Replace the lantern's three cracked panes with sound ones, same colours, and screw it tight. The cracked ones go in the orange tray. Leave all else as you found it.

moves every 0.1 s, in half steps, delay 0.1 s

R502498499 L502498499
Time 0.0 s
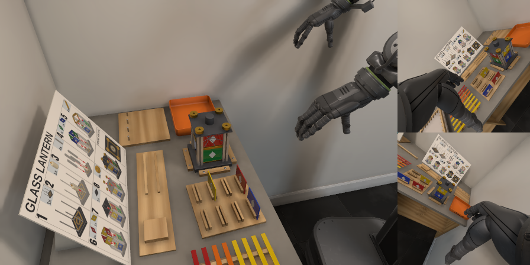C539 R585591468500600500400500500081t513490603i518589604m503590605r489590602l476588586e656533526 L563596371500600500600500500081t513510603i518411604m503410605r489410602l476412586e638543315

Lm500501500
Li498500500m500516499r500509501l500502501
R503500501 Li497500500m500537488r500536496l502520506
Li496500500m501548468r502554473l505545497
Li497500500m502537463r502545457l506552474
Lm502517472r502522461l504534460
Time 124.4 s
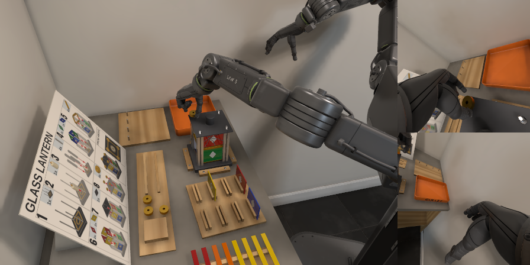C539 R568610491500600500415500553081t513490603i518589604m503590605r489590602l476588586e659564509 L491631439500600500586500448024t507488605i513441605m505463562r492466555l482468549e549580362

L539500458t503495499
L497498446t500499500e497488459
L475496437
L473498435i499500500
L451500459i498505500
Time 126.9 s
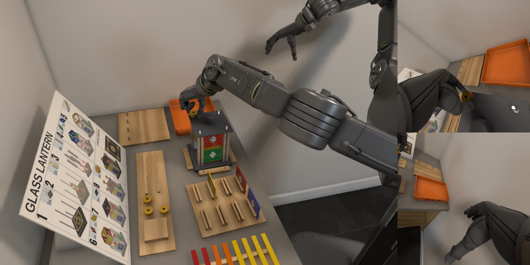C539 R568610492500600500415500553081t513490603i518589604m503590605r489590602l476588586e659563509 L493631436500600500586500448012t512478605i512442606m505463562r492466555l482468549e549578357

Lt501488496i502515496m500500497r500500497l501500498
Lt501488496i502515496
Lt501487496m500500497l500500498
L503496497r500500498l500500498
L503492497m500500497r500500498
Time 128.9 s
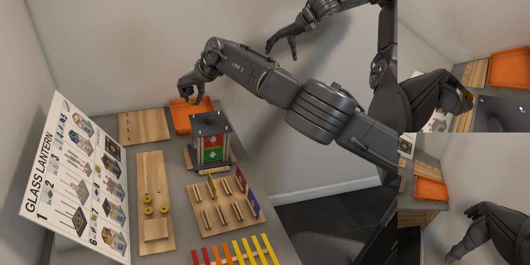C539 R568610492500600499415500553081t513490603i518589604m503590605r489590602l476588586e659563509 L492618433500600500586500448011t513477604i512444605m506462553r491464547l482465543e551574356

L466548410
L461570401
L463580399e487536428
L463582399e489538434
L463582400e492542437
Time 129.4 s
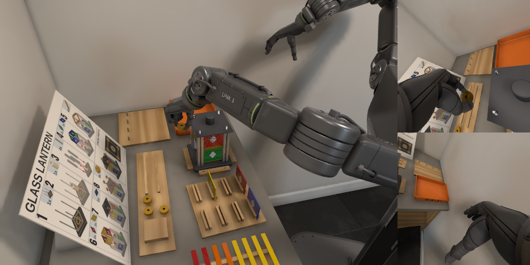C539 R568610492500600500415500553081t513490603i518589604m503590605r489590602l476588586e659563509 L484630414500600500586500448011t513477604i512444605m506462553r491464547l482465543e548578342

L463582400e491548442
L461584399e495550445
L461584399
L464582402
L471582419
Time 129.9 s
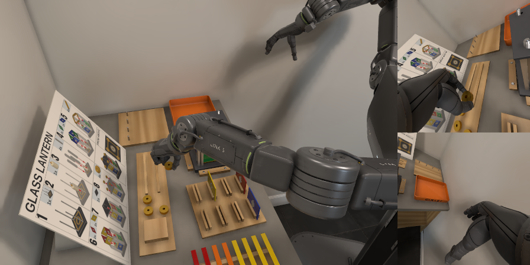C539 R568610492500600500415500553081t513490603i518589604m503590605r489590602l476588586e659564509 L475648392500600500586500448011t513477604i512444605m506462553r491464547l482465543e547588329

L478580440
L489568466
L495550485t500486496
L501528496
hold
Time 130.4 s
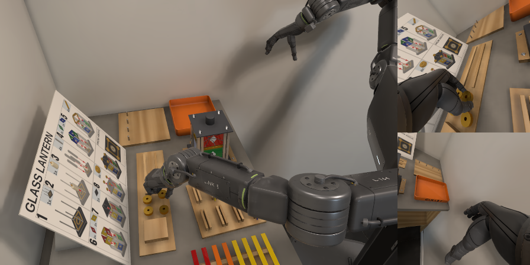C539 R568610491500600500415500553081t513490603i518589604m503590605r489590602l476588586e659564509 L471663382500600500586500448011t513477604i512444605m506462553r491464547l482465543e546598323

hold
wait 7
L503498501
hold
hold
hold
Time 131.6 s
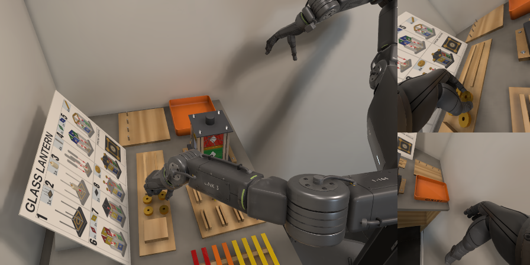C539 R568610491500600500415500553081t513490603i518589604m503590605r489590602l476588586e659564509 L472664383500600500586500448011t512477604i512444605m506462553r491464547l482465543e546599324

L502506499e497498509
L501512502t502486496
L501516502
L503514501
L503510501
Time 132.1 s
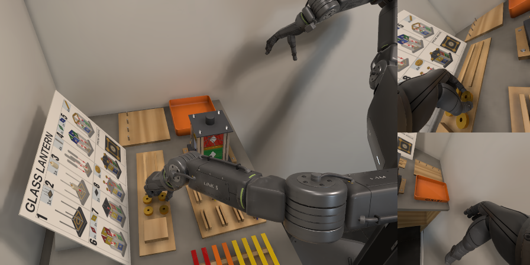C539 R568610492500600500415500553081t513490603i518589604m503590605r489590602l476588586e659564509 L471666383500600500586500448011t512477604i512444605m506462553r491464547l482465543e546599325

Lt502489497i502510497
L502502499t501496499i501504499
Lt500501500i500499500
Li500499500
Lt500502500i500498500
Lt500502500i500498500
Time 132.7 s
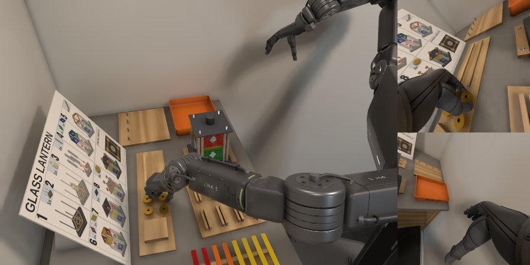C539 R568610492500600500415500553081t513490603i518589604m503590605r489590602l476588586e659564509 L471667383500600500586500448015t512479604i513442606m506462553r491464547l482465543e546600325

Lt500506500i500495500m500500501r500501501l500500501
Lt500506500i500495500m500501505r500502503l500501503
Lr500501505
Lm500500505l500501505
Lm500500505r500500502l500500503
Lr500500502
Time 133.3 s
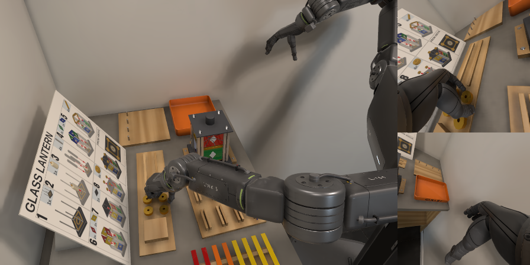C539 R568610492500600500415500553081t513490603i518589604m503590605r489590602l476588586e659564509 L471667383500600500586500448023t512485604i513436606m506463558r491466552l482466547e546600325

L504496499m500501503l500500501
L504484499r500500502
L502470499r500500502
L502444499l501500501
L502426499
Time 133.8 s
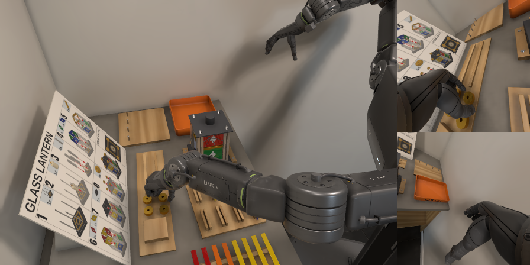C539 R568610491500600500415500553081t513490603i518589604m503590605r489590602l476588586e659564509 L471665383500600500586500448022t512485604i513436606m506464562r492466554l481466549e546599325

L502426499m500500501r500500501
L502442499l500501501
L502466499
L501484497
hold
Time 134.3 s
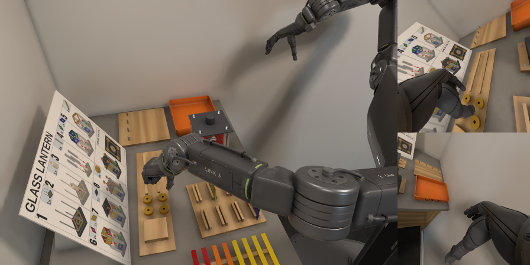C539 R568610492500600500415500553081t513490603i518589604m503590605r489590602l476588586e659564509 L471652383500600500586500448022t512485604i513436606m506464563r492466555l482467550e547594323

hold
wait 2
Lt500503500i500496500m499500503r500500501
Lt500510501i502488501m499498517r500503509l501501503
Lt500519500i504483500m498481535r499491534l501500521
Lt500522499i505479499m498453538r496462545l498480538
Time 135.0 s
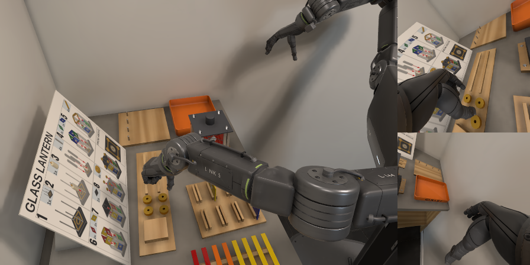C539 R568610492500600500415500553081t513490603i518589604m503590605r489590602l476588586e659564509 L471652383500600500586500448032t512491605i513429606m505464573r492468561l482468552e547594323

Lt501517498m499454525r498445536l493451534
Lm500464508r499452514l493446515
Lm500483500r501478501l496465499
Lt500501500i500499500r500490498l500485494
L502496499t500498501i500506501m500504500r500501499l501511503
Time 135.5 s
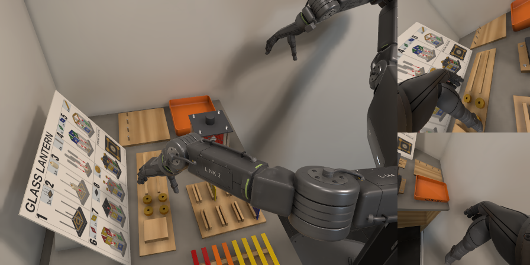C539 R568610492500600500415500553081t513490603i518589604m503590605r489590602l476588586e659564509 L471652383500600500586500448081t513511603i518411604m503412605r490414603l476417588e547594323

L504486501500496500500t500492501i500512501m500511500r500507499l501508504
L506470504500490500500t500488501i500514501m500512500r500511500l500506503e502476508
L517452520500482500500t500488501i500512500m500512500r500512500l500504501e505458515
L529438537500476500500t500488500i500511500m500512500r500512500l500507501e509444522
L546434558500470500500t500488500i500510500m500512500r500512500l500505500e511436534
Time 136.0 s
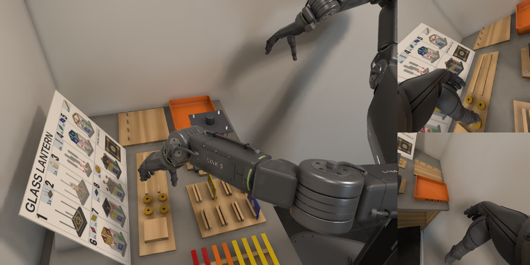C539 R568610491500600500415500553081t513490603i518589604m503590605r489590602l476588586e659563509 L473647385500600500589500454060t513498605i518427605m503425605r489425602l477426592e548590324

L558432576500468500500t500489500i500505500m500505500r500505500l500501499e512432549
L566434586498466501500t500496500i500503500m500504500r500504500l499498498
L568434587500464500500t500497500r500502500l499497498
L568436587500464500500i500503500l499502498
L568436587500464500500i500501500l500498499
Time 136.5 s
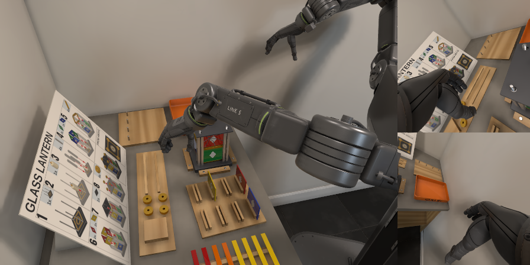C539 R568610492500600500415500553081t513490603i518589604m503590605r489590602l476588586e659563509 L485633402500600500597500478040t513488605i518435606m503435605r490434602l477430592e551576334

L569436589500464500500t500497500i500502500m500501500l500503500e523450589
L569436589500464500500t500499500i500499500e529454594
L567442583500466500500e530462593
L560454575500466500500e527474588
L548482558500468500500e521488577
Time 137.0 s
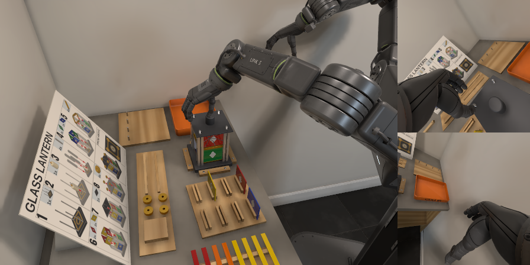C539 R568610492500600500415500553081t513490603i518589604m503590605r489590602l476588586e658563509 L499620421500600500600500504037t513486605i518436606m503436605r490435602l477433592e556565352

L535508541500470500500
L520530523500476500500
L512536511500482500500
L505526503
L504514499
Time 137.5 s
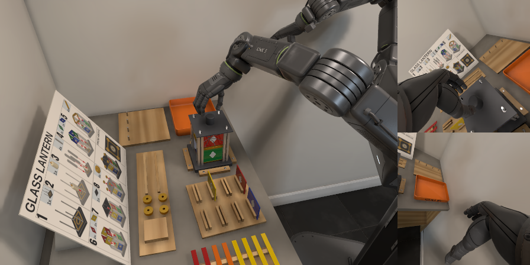C539 R568610492500600500415500553081t513490603i518589604m503590605r489590602l476588586e658563509 L505623429500600500597500523038t513486605i518435606m503436605r490435602l477433592e558565364

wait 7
L501498496
hold
hold
hold
L501514497502498499500
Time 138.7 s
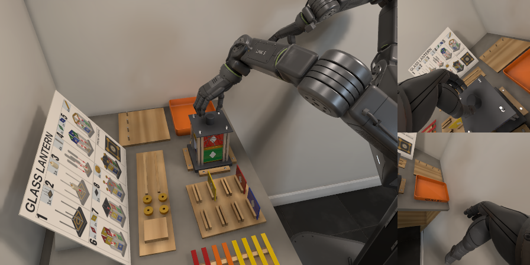C539 R568610492500600500415500553081t513490603i518589604m503590605r489590602l476588586e658563509 L505624429500600500597500524038t513486605i518435606m503436605r490435602l477433592e558566365

L501526497502496499500
L501536497
L503532497
L504522499
hold
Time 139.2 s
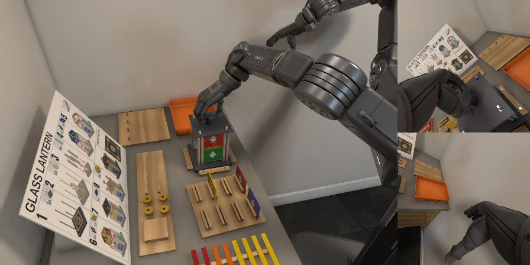C539 R568610492500600500415500553081t513490603i518589604m503590605r489590602l476588586e658563509 L505629429500600500597500526038t513486605i518435606m503436605r490435602l477433592e557568365

hold
hold
Lt500495500i500505500m500505500r500505500l500505500
hold
Li500506500m500505500r500505500l500505500
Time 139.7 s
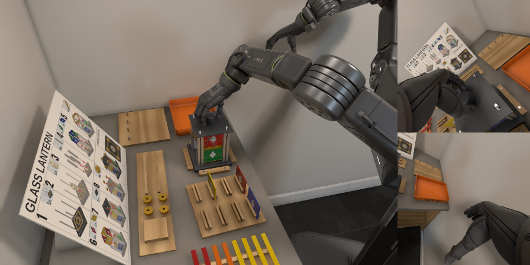C539 R568610492500600500415500553081t513490603i518589604m503590605r489590602l476588586e658563509 L505631429500600500597500526034t513484605i518438606m503438605r490437602l477436592e557568366

Lt500495500i500506500m500505500r500505500l500505500
Lt499495500i500506500m500505500r500505500l500505500
Lt499495500i500506500m500505500r500505500l500505500
Lt500501500i500501500m500506500r500505500l500505500
Lt500494499i500503499m500501499r500507500l500506500
